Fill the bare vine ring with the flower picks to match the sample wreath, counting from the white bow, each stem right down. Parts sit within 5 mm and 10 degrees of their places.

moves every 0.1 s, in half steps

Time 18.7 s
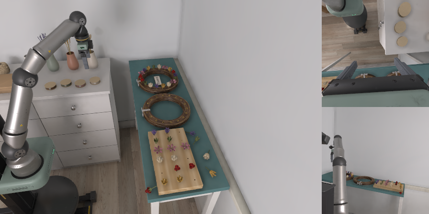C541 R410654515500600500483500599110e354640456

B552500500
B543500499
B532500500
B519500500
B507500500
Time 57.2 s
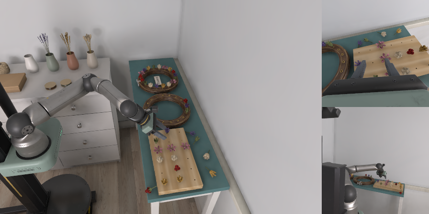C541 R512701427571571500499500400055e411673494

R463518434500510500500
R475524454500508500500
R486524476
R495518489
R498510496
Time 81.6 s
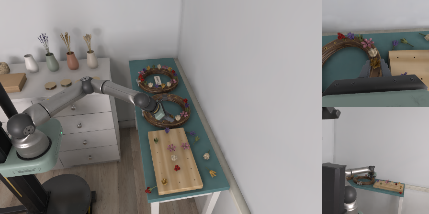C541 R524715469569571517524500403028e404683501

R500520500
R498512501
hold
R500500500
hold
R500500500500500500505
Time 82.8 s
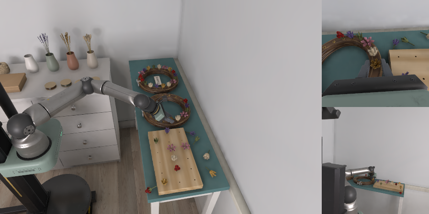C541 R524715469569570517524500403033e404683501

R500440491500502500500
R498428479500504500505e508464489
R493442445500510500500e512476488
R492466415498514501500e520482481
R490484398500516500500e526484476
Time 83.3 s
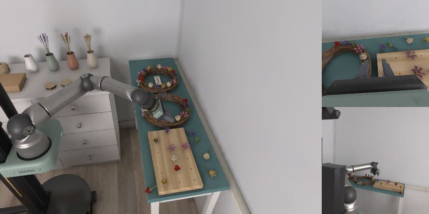C541 R522701455570571511516500401038e406675498

R489496396500516500500e526494476
R487498397500516500500e526498476
R489500396500518500500e529498472
R489500396500518500500e530498470
R489500396500518500500e533496464
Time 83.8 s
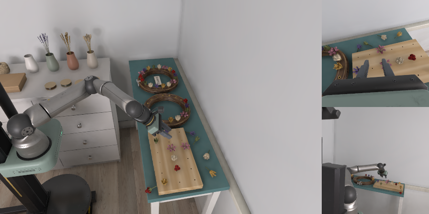C541 R519701425571570500499500400038e414674491

R489500396500516500500e532496462
R487500397498516501500e533498459
R487500397498518501500e534500456
R489500396500518500500e533500455
R489502396500518500500e533498450
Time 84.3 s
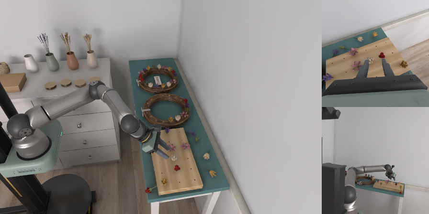C541 R516701396570571488483500401038e424673479

R488502399500516500500e533498446
R489506405500516500500e529502450
R491514413500514500500e523506457
R494522438500510500500e519512466
R495526462500506500500
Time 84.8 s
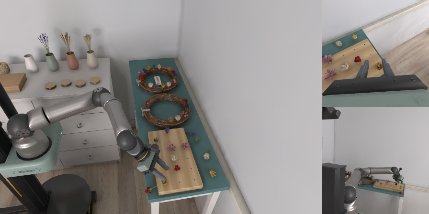C541 R513705374567571480471500404038e431674466

R498520483
R499512494
R499508498
R500504500500502500500
hold
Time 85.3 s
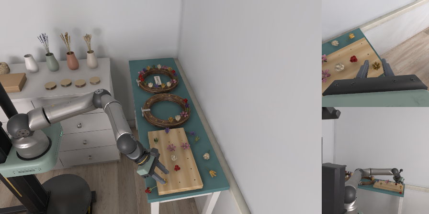C541 R513707372567571479469500405038e432676465

hold
hold
R498518501
R498536501
R500542500
R502538499
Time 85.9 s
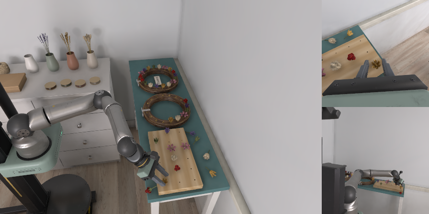C541 R513714373567571479469500405038e432679465

R500528500
R500516500
hold
hold
R500500500500500500497
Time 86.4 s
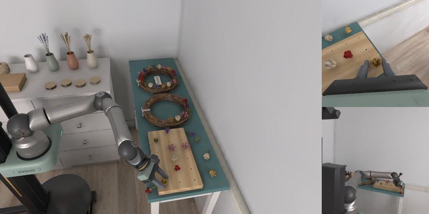C541 R513718373567571479469500405038e432681465

hold
R500500500500500500497
hold
R500500500500500500497
hold
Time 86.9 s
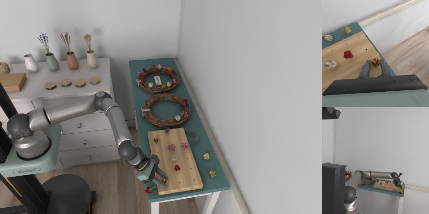C541 R513718373567571479469500405029e432681465

R500500500500500500497
hold
R500496500e500504500
R500480500e501498497
R500458500
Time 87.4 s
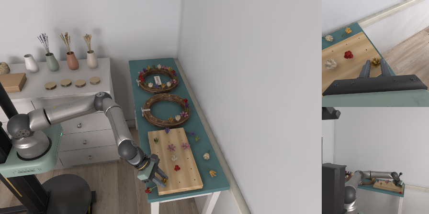C541 R513717373567571479469500405028e432681465

R500430500
R502416508500498500500
R507424541500494500500e487462515
R515446575500488500500e478480537
R520472599500486500500e473492549
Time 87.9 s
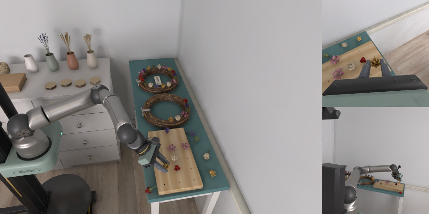C541 R515697382568571482474500403028e429671469

R520488604500486500500e470500553
R522498607500484500500e469502551
R523500609500484500500e469500546
R523500609500484500500e468504545
R523500609500482500500e472506538
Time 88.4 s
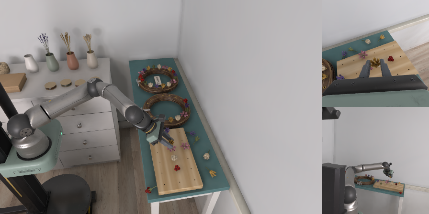C541 R521696412570571492489500401028e420671483

R521500606500484500500e473506536
R520500608500484500500e472504534
R521500610500484500500e473506531
R522500607500484500500e478502524
R522500607500484500500e481502520
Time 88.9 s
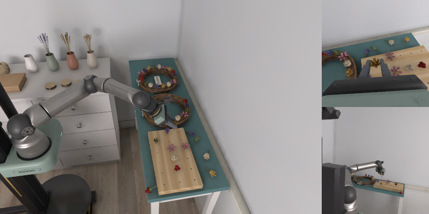C541 R526696439570571502503500400028e413673491

R520500608502484499500e481506520
R520500608502484499500e484506517
R522500607500484500500e487500511
R522500607500484500500e492500506
R521498610502482499500e496504504
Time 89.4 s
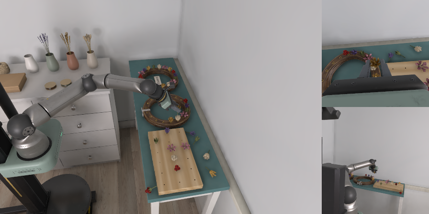C541 R533696472569571514520500402028e409674495

R520498608500482500500
R522500607500484500500
R522502607502484499500
R521502606502484499500
R519504602500484500500
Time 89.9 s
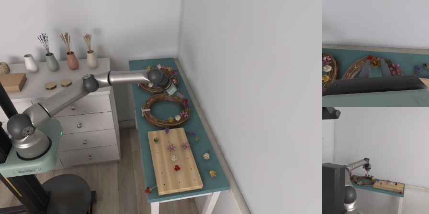C541 R539696503566571525535500406028e412673493

R517510594499486498500
R516520573502490499500
R511526550502492499500
R507522523
R503516510
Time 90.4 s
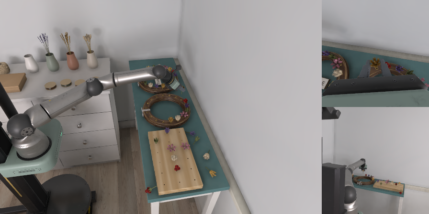C541 R542701520564571530543500410028e417675488

hold
R500504500
hold
hold
hold
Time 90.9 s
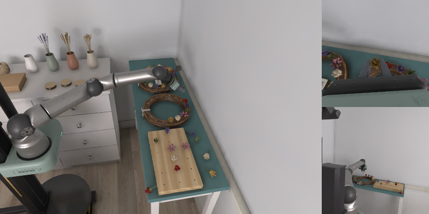C541 R542702521564571531543500410028e417676488

R501510497e503512501
R500522496
R500530496
R499534498
R500534500
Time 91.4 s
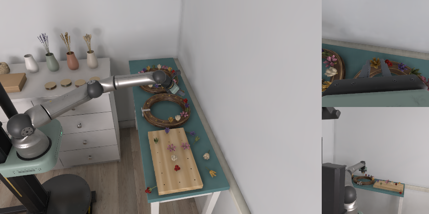C541 R542710520564571531543500410028e416680490

R500530500
R500528500
R500528500
R500524500
R500520500
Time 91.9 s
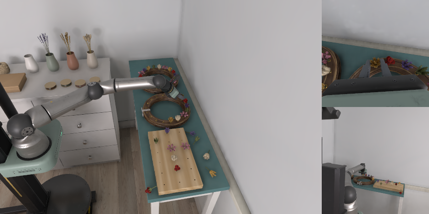C541 R542716520564571531543500410028e415684491

R500512500
R500504500
hold
hold
R500500500500500500505
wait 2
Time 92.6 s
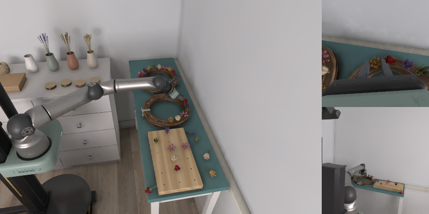C541 R542718520564571531543500410033e415685491

hold
R500490500
R500470500
R499448494
R497430481500502500500
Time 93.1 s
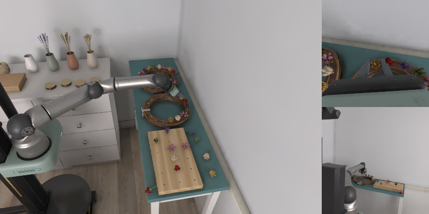C541 R542712520564571531543500410033e416681490

R491434455500506500523
R485456425500510500500e478484520
R482478404500514500500e476498523
R482492395500514500500e482500518
R479498394498514501500
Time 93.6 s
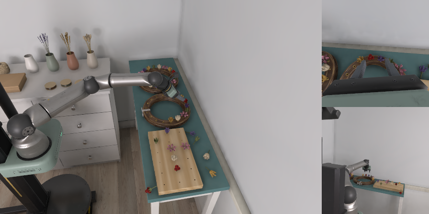C541 R538701499567570524534500406056e411677495

R481500393498516501500
R479502394500516500500
R480502392500516500500e502500499
R481500393501516502500e506504495
R481502393498514501500e511500490
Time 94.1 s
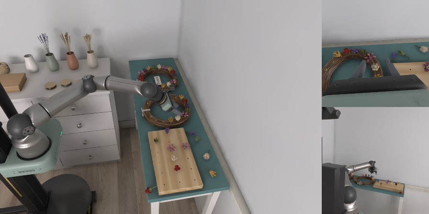C541 R533701472569570515521500402056e410676495

R479500394498514501500e512496488
R479500394500516500500e518494482
R480500392500516500500e518496482
R481502393498514501500e521500479
R481504398500514500500e523500475
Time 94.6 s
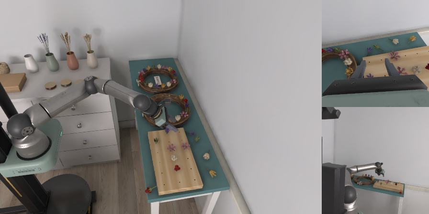C541 R527701439571570504506500400056e414675491

R483510402500514500500e526502472
R483516417500512500500e522504476
R489526441501510502500
R494524465
R497518486498502501500
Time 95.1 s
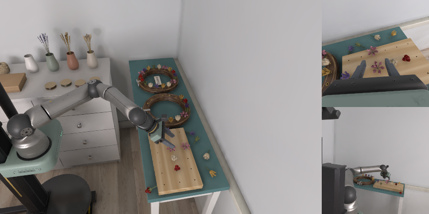C541 R523705420571571498497501400056e419676485

R498510496
R500506500
hold
hold
hold
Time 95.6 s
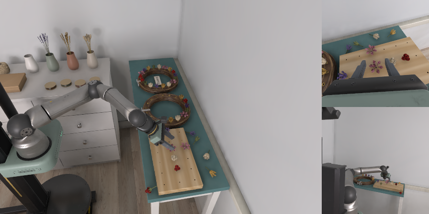C541 R523707419570571497496500400056e419677485

R500518500
R500536500
R500542500
R498538501e501524502
R500528500e499520503
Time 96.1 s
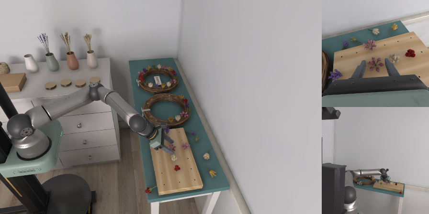C541 R523716419570571497496500400056e419682486

R500516500e502514499
R500508500e500506500
hold
hold
R500498500500500500497
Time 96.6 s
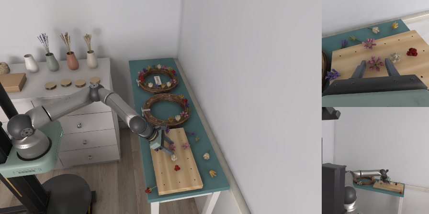C541 R523718419570571497496500400056e419683486

hold
hold
R500500500500500500497
hold
R500500500500500500497
